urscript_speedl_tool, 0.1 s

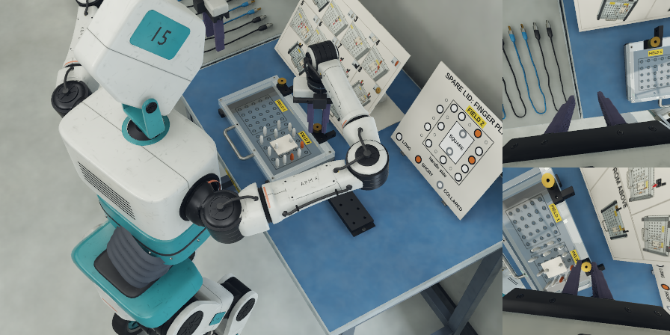R 123 1319 1057, 0 100 0, 100 0 -6, 22. L -151 1274 1348, 0 100 0, 46 0 -89, 56. Base. Camera 1402, -3 82 58, 100 4 0

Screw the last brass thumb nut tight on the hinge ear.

speedl(in_tool([0.000, 0.000, 0.000, -0.02, -0.01, 0.34]), a=5) # right
rq_move(255) # right
speedl(in_tool([0.000, 0.000, 0.000, 0.00, 0.00, 0.00]), a=5) # left
rq_move(144) # left
set_base([0.000, 0.000, 0.00])
